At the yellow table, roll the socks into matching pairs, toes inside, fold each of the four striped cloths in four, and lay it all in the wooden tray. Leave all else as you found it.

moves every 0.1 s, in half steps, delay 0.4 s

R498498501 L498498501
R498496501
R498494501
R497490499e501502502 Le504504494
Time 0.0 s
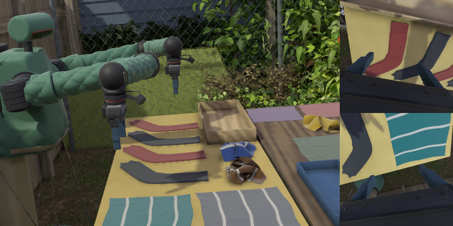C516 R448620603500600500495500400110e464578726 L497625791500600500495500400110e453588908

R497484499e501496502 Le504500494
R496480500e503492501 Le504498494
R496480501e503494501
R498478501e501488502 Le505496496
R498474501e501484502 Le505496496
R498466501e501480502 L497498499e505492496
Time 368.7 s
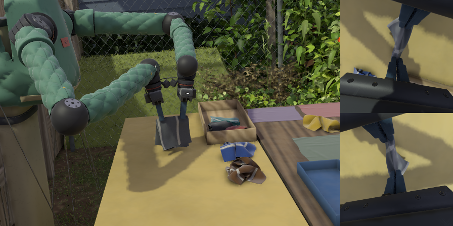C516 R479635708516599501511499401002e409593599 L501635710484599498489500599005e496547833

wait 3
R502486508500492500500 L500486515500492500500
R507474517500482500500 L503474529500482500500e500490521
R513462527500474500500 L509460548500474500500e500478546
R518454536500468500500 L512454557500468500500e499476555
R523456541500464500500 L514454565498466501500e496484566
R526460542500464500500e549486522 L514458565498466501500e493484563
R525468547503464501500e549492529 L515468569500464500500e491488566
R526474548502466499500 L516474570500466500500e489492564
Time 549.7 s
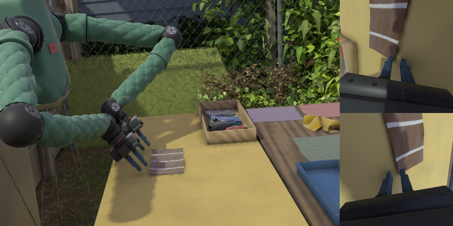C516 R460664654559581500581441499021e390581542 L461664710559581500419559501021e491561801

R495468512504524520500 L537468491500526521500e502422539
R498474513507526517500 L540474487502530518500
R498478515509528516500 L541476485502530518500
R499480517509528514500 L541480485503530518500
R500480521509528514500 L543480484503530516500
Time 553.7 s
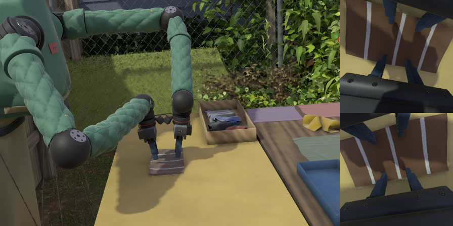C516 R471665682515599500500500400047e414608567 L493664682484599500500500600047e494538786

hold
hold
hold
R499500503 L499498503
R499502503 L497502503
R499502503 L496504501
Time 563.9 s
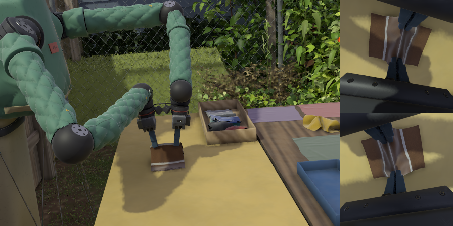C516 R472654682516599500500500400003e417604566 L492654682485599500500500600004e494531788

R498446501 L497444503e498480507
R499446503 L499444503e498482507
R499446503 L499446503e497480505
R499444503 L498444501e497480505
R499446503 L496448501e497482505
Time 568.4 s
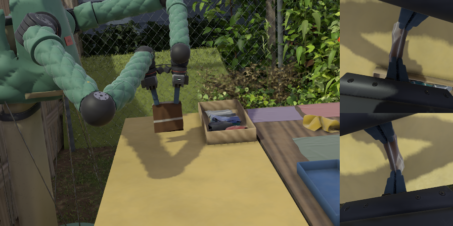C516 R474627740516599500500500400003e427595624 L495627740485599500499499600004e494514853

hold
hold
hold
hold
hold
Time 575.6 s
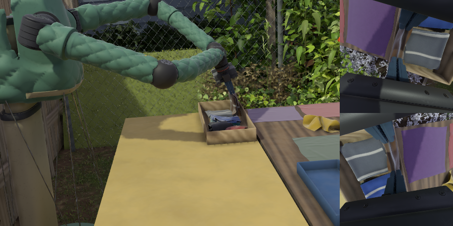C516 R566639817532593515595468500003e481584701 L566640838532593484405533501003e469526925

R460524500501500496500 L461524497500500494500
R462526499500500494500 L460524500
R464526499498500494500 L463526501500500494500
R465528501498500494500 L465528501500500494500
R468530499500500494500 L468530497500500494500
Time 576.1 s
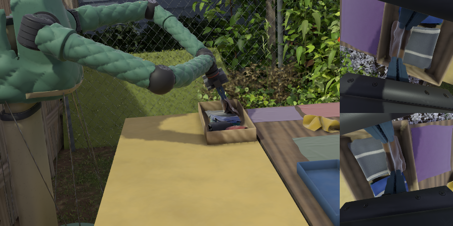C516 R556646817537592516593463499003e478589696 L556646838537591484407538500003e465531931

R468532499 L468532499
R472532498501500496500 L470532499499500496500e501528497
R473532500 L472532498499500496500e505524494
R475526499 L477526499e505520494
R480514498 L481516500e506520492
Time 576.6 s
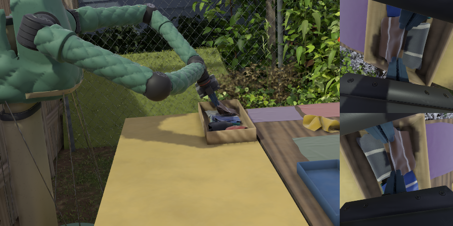C516 R547654817542590515591458500003e475595693 L547654838542590484409542500003e462537935

R489502497
L493500498
L497496497
R499496498
hold
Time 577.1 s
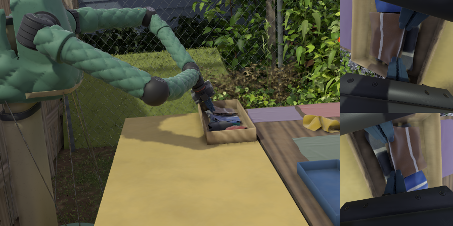C516 R542660818543589515590456500003e472599692 L542660838543589484410544500003e460542936

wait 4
R497496497 L495496497
hold
hold
hold
R496496499 L495496497501500502500
R491496499499500504500 L491496499501500504500
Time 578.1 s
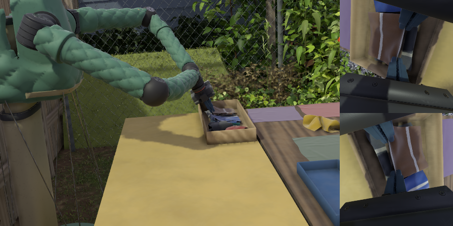C516 R541661818543589515590456500003e472599691 L541661838543589484410544500003e460542936

R485496498500500506500 L487496498502500506500
R483494499500500508500 L483496499500500508500
R485496500500500506500 L485496498500500508500
R489496499500500506500 L489496499
L493496498501500502500
hold
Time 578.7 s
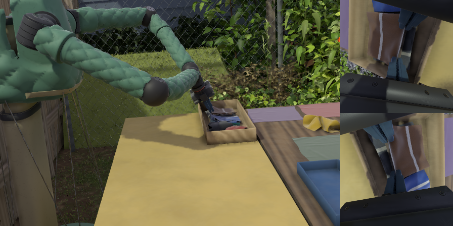C516 R540661817541590515591459500003e472599691 L540661838541590484409542500003e460541936

L497498499
hold
hold
L497496499
R497494499502500499515 L497494499500500500514
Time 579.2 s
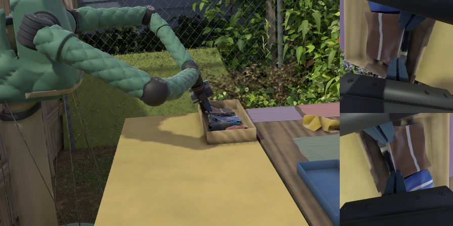C516 R538661818537592515593463500003e472599692 L538660838537591484407538500003e460540936

R497490499 L497490499
R497486499 L497486499
R497482499 L496482499
R496482499 L496480499
R495480497 L495480497
R493480498 L493482498
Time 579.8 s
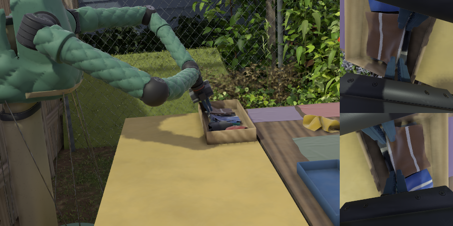C516 R538660818537592516593463499016e472599691 L538660838537591484407538500017e460540936

R493480498 L491482499
R494482500 L491482499
R496484499 L493486498
R496490499 L496490499
hold
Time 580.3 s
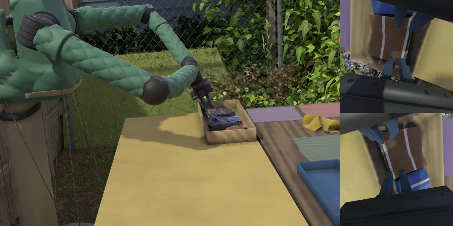C516 R537656818537592516593463499018e472598690 L537656838537591484407538500017e459538938

R497496499
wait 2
R495482497500500500513 L495482497500500500513
R491466497e512482505 L491466499501500502500e503482497
R486448496e513476500 L485448500e498472501
R482440495499500503500 L480442502501500502500e492472507
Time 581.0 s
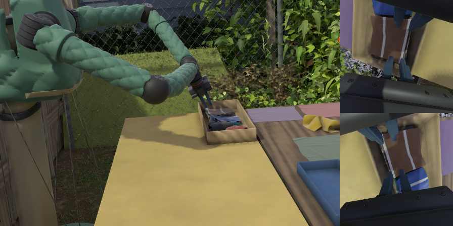C516 R536654818537592516593463499018e473597690 L537653838537591484407538500017e458537939

R479438492499500504500 L478438505501500504500e487474512
R477440488499500504500 L478440505499500504500e490474507
R477442480501500504500 L478442509499500504500
R475448472501500504500 L474448510501500504500
R480456475499500504500 L480456510501500504500
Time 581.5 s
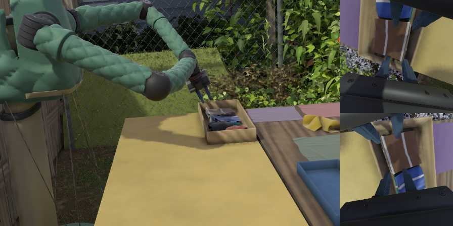C516 R534645817537592515593463500031e475593688 L534645839536592484407537500030e456531941

R483470480 L483468507
R490486488 L490484503
R496494495
L497498499
hold
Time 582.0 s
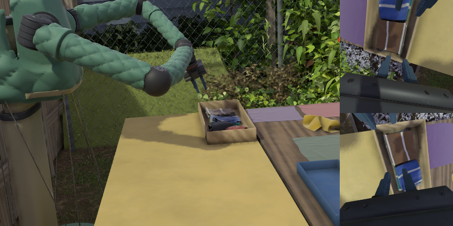C516 R529631812533593515594466499031e475587683 L529631841533593484406534500030e449524946

R494494495500500500540 L496496499500500500540
R485488479500500500540 L489490497501500502540
R477482459499500503540 L480484498503500501540
R466476437499500503540 L472476496503498503540
R459472421497502503540 L467474496503498503540
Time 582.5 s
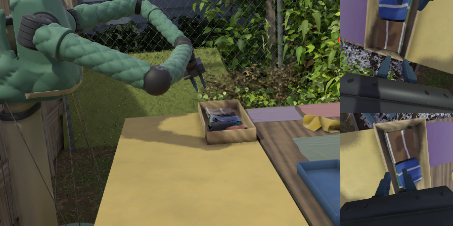C516 R528629811533593515594467500031e475586682 L528629842533593484406533500030e448524947

R454472412497502503532 L465472496504498505500
R454474414497500503500e470480430 L465474496506500505500e503484495
R454478414497500503500 L468476497506500505500e505484494
R454482414495502504500 L468480497e503490495
R454488414 L466482498503498503500
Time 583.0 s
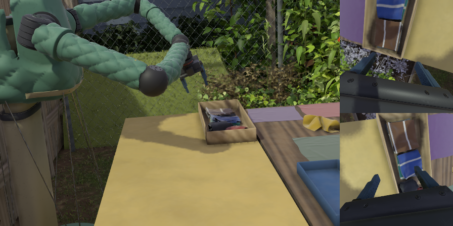C516 R522625799531594513595468500099e471585670 L523625842531594486405531500110e446522949

R456488413497502503500 L466482498504498505500
R455488409497502503500 L468482497
R456490411497500503500 L467484496502500506500
R455492409495500506500 L468486497502500506500
R456492411 L470486497504500505500
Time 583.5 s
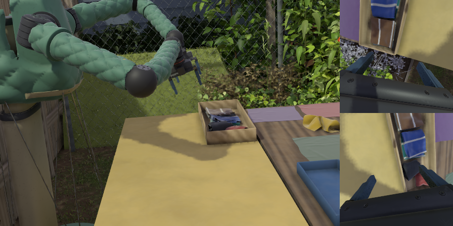C516 R510620777529595510596471500110e462580650 L515620841528595489404528500110e444518950

R457494409497502503500e437474432 L468488497503500503500
R458496412497502503500 L470490497503500503500
R465496429497500503500 L474492498501500504500
R474498451 L482494497
R488498474499500503500 L491496499501500502500
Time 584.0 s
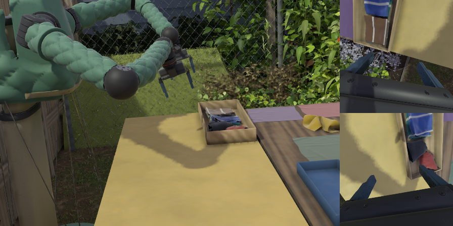C516 R499618753527596507596473500110e446576630 L507617841523597492403524500110e442517951

R495498491
hold
hold
hold
hold
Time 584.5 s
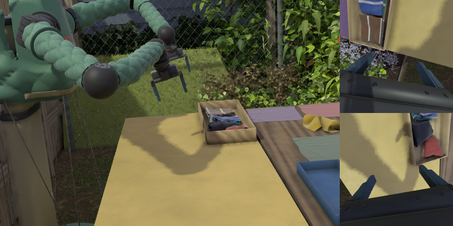C516 R492618737525597505597475500110e433571617 L502615840521597493402521501110e441517952

hold
hold
L498498501
hold
hold
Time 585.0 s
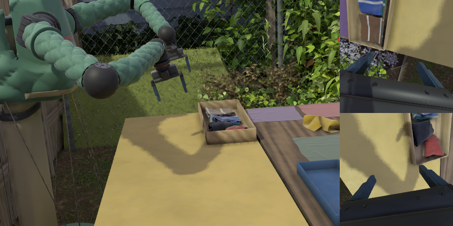C516 R492618737524597505597476500110e433571617 L502615840521598493402521501110e441517952

hold
hold
hold
hold
hold
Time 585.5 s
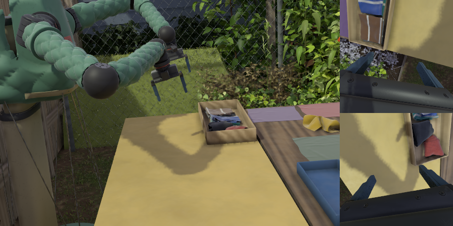C516 R492618737524597505597476500110e433571617 L502615840521598493402521501110e441517952

hold
hold
hold
hold
hold
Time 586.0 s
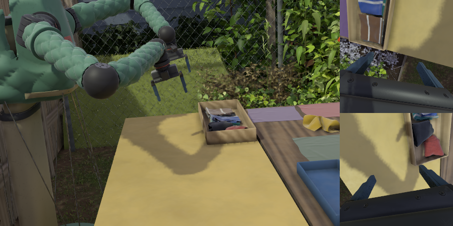C516 R492618737524597505597476500110e433571617 L502615840521598493402521501110e441517952

done
